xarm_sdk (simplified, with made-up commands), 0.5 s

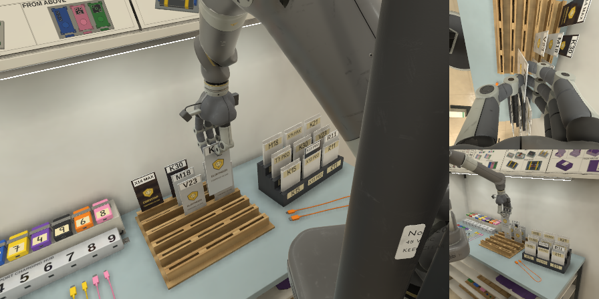R 485 300 319, 12 12 -99, 85 50 17, 0, tips 0 -10 175, 30 9 177, 0 9 177, -30 8 177. Camera -204 263 735, 85 2 -53, -5 -99 -11
arm.set_servo_cartesian([484.8, 300.0, 318.9, 170.4, -2.3, 120.8])
arm.set_gripper_position(0)
arm.move_thumb(0.0, -10.4, 174.7)
arm.move_index(30.3, 9.3, 177.2)
arm.move_middle(0.0, 8.9, 177.0)
arm.move_ring(-30.3, 8.3, 177.3)

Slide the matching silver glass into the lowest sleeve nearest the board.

arm.set_servo_cartesian([533.4, 184.0, 337.1, 171.1, -3.0, 121.8])
arm.move_thumb(0.0, 8.6, 164.4)
arm.move_index(30.3, -1.1, 172.6)
arm.move_middle(0.0, 0.2, 173.3)
arm.move_ring(-30.3, -2.1, 173.0)
